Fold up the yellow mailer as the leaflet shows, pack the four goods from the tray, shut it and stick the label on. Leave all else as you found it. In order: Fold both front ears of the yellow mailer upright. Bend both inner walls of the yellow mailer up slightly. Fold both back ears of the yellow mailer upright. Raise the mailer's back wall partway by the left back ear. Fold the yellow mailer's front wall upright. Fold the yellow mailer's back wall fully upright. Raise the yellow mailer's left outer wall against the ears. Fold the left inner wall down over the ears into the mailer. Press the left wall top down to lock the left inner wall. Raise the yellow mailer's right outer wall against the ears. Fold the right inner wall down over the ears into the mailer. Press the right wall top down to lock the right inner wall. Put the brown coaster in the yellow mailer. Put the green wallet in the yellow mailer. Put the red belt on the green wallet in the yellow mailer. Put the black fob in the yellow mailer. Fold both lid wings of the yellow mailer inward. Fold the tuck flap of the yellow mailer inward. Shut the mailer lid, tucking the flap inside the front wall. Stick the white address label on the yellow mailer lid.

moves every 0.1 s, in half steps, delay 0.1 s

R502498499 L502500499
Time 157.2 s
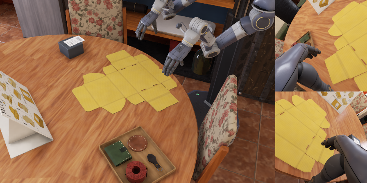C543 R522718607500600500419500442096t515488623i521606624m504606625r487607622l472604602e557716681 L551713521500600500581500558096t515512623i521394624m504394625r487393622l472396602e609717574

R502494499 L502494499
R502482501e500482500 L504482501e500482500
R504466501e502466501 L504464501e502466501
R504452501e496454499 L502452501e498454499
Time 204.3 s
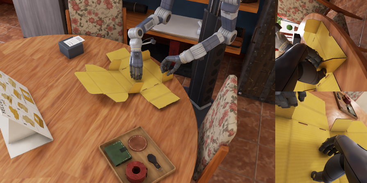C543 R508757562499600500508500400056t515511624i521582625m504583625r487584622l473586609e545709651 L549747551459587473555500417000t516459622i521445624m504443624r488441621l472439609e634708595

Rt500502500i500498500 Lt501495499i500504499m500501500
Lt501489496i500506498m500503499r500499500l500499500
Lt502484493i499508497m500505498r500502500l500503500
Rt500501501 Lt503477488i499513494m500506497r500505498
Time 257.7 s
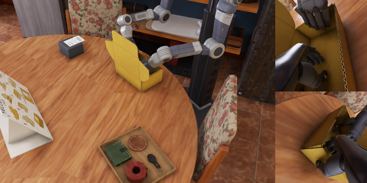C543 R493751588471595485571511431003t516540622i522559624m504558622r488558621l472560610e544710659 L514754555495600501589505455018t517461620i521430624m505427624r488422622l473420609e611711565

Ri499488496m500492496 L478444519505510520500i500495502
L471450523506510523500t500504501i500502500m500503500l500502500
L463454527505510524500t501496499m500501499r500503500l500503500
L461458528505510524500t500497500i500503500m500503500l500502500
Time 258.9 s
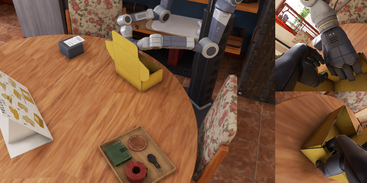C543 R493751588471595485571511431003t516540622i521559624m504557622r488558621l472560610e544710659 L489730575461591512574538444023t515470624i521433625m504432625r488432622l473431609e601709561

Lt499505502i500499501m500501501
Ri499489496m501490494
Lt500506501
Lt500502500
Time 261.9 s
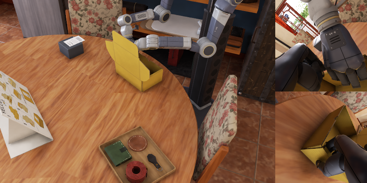C543 R494751588471595485572511431004t515540622i520559624m504558623r488557621l472559610e544710659 L484733577460591511574539445000t521456580i517452625m506457576r490460567l478461560e598707560

R502510501503502503500t501515494 L505528497
R502510499507504506500t501514494 L506530493
R502512499510504509500i500492497 L509536492i500501500
R502512499512504510500t501514495r500499500 L509548490
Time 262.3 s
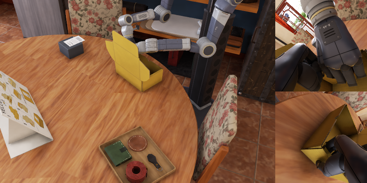C543 R494751588468594488570515430004t515539622i521560624m504558624r488557621l472559610e545710659 L484737576460591512574540446000t521456580i517451625m506457575r490460567l478461560e598708561

R501512498512504510500 L509560490
R500512500509504507500 L507566490
R498512499505502504500i500493498r500498499
R498512499504500501500t502512496i500495499m500498499 Li501507498
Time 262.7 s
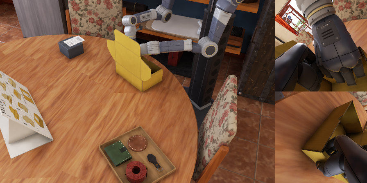C543 R494751588460592495566525429005t514538623i521559624m504558624r488557622l472559610e546710658 L485738575456589513572543446000t521456580i516445626m506457575r490460567l478461560e600708561

Rt502509497i500496499r500499500 Li502511497
Rt501505498i500498499m500499499 L501562496i502512496
R498510499t500501500i500500499m501500500r500501500 L501562496i502514496
R498510499502500499500t500499500i500501500m500501500r500502500l500501500 Li502515496
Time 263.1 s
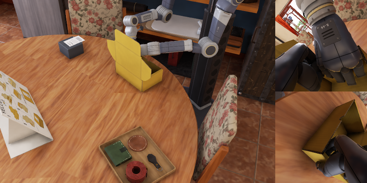C543 R494752588459591496565527429006t514537623i521559624m504558623r488556621l472559610e546710659 L485739575456589513572544446000t521456580i516444627m506457575r490460567l478461560e600708561

R499508498i500502500m500502500l500502500 Li502513496
R499504496r500502500 Li503517494
R500504494t501499499i500503500m500503500r500503500l500503500 Li504520493
Ri500500501 Li504523492
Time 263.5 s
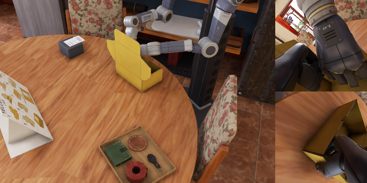C543 R495752588459591497565528429011t513534624i521561624m504560623r488558621l473560610e547710659 L485739575456589513572544446000t521456580i516442627m506457575r490460567l478461560e600708561

R497504495i500499500 Li503524491
R497502497t501502499
Rt501503499 Li501521492
Li501522491
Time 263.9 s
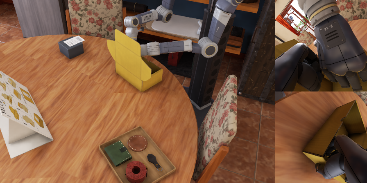C543 R495753587459591497565527429014t513532623i521561624m504562623r488561621l473563610e547710659 L485738574455589513572544447000t521456580i518444627m506457575r490460567l478461560e600708561

Li500523491
Rt500504499 Li497523490
Li501524490
Rt500504500 Li506526489
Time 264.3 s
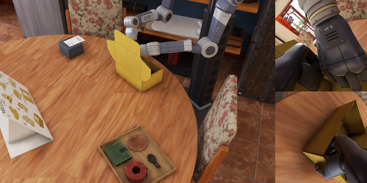C543 R495753587459591497565527429013t514533623i521561624m504562623r488561621l473563610e547710659 L485738575456589513572544447000t521456580i516446626m506457575r490460567l478461560e600708561

hold
Li506526489
R495506495
R493506494 Li506525488
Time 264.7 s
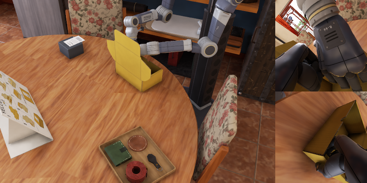C543 R495752588459591497565527429011t514534623i521561624m504562623r488561621l473563610e547710659 L484738575456589513572544446000t521456580i517448625m506457575r490460567l478461560e599708561

Li507526488
hold
Li508528486
Rt500501499
L506548493i508529485
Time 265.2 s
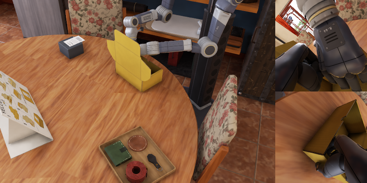C543 R495753587459591497565527429011t514535623i521561624m504562623r488561621l473563610e546710658 L484738575456589512572544446000t521456580i517449625m506457575r490460567l478461560e599708561

Ri500501500m500501500r500501500l500501500 L502528494
R497500495497498495500t499500499 L499504498
R497496497489496487500t499499500i500501500r500501500l500501500 L500480500
R496492501485496481500t500498501l500501500 L518460497i507520487
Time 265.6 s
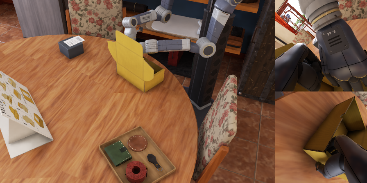C543 R494753586462592495567524430013t514535622i521563624m504563624r488562621l473564610e546710658 L483737575459591512574540446000t521457580i519463620m506457575r490460567l478461560e598708561

R497492503483496480500t500496501i500501500m500501500r500502500l500502500 L535440485i500501500
R499492504483494480500t501495501i500503501m500502501r500505500l500506500 L562446474497506495500i498489506
R498494501485494481500t501495501m500503501 L580460469493516490500i497487506
R498496501489496487500t501496501i500503501m500503501 L563478476492514491500i498492503
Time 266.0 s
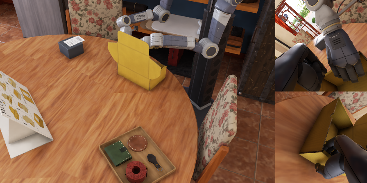C543 R494752586476595482572505431018t514531623i521564625m504564624r488565621l473567610e543710658 L493726571463592511573537442000t521457581i518459622m506457575r490460567l478461560e601709561

Rm500502501 L528492489i499495502
L507500498501502498500
Rt500499500 Li500498501
Li500499500
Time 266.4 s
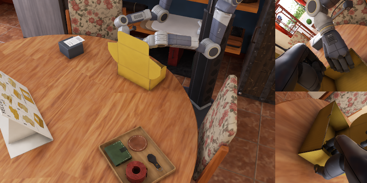C543 R493751586481596478573499431023t515528624i521566625m504567625r488567621l473570610e542709658 L499725569466593511571533438000t521456580i517453624m506457575r490460567l478461560e604709561

hold
hold
R505500504 Li500501500
R507500504 L501500502
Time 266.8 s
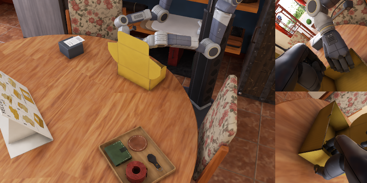C543 R494751586480596478573499431024t515527624i521566625m504567625r488567621l473570610e542709658 L499725569466593511571533438000t521456580i517452624m506457575r490460567l478461560e604709561

R505500504 Li500501500
Li500499500
hold
hold
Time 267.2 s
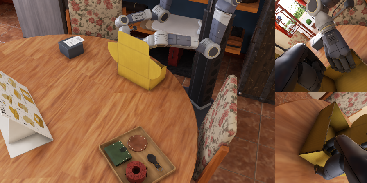C543 R494751587480596479573499431024t515527624i521566625m504567625r488567621l473570610e543709658 L498725569466593511571533438000t521456580i518454624m506457575r490460567l478461560e604709561

Lt500500502i499495501
Lt499501517i498481505m500499511r500501504l500500501
Lt497518538i497461505m499488532r500499524l501503514
Lt495546541i503449501m498459547r498473550l499490538
Lt496551526i503462498m498446539r498445550l495457546
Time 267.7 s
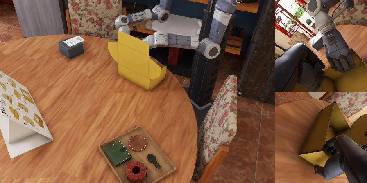C543 R494751587480596479573499431024t515527624i521566625m504567625r488567621l473570610e543709658 L498725569466593511571533438000t520458598i516438628m506456588r490462574l478463563e604709561

Lt497538507i504477496m499455518r498436529l493435527
Lt499518498i503489497m500477502l496449506
Lm500487499r500481498l498472494
Lt500503499r500494498
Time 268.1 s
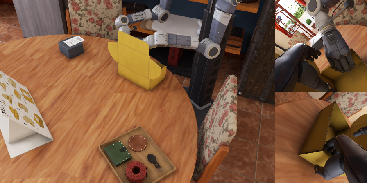C543 R494751587480596479573499431024t515527624i521566625m504567625r488567621l473570610e543709658 L498725569466593511571533438094t515509624i520398625m504402626r487399623l472406606e604709561

hold
Ll500498499
Rt500502500i500499500m500499500r500499500l500498500 L511498497l500499500
R502500501502496501500t501507499i500496499m500498500 L524498488r500501500
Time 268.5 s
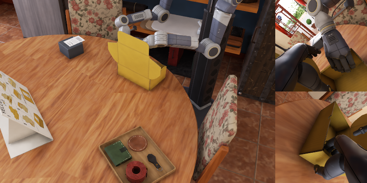C543 R494751587480596479573499431024t515527624i521566625m504567625r488567621l473570610e543709658 L498725569466593511571533438096t515512623i521394624m504394625r487393621l472396603e604709561

R502500501501494502500t500501500i500499500m500499500r500497500l500496500 L544496477t500498501i500502501m500503500r500503500l500502501
R502500501503492505500t501507498i500496499m500498499 L568494465
R502500501503492505500t500500501i500499501m500497500r500497500l500497500 L587496456501498498500t500496501i500504501m500504500r500504500l500502501
R501500498503490505500t500502500i500499500m500499500r500497500l500497500 L597498451501490496500t500491502i500502500m500499500l501502501
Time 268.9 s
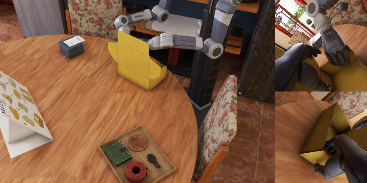C543 R494752587480596479575502434018t515531624i521564625m504565625r488564621l473566610e542709658 L507724564466593511571533438096t515511623i521396625m504396625r487396621l472397603e610711564

R501502498503490505500t500506499i499497499m500498500r500496500l500496500 L600500449502478492500t500496501i500503500m500503500r500503500l501500500
R500502500503490505500t500503500i500495500m500496500r500496500l500496500 L601504452504466487500t500495501i500503501m500501500r500503500l500502501
R499502502502490507500i500497501r500495500l500495500 L601506454507456481500t500491502i500506502m500504500r500504500l500504502
R500502500502490507500t499495501i500502500m500496500r500496500 L598508455507452481500t500499500i500503500m500505500l500500501
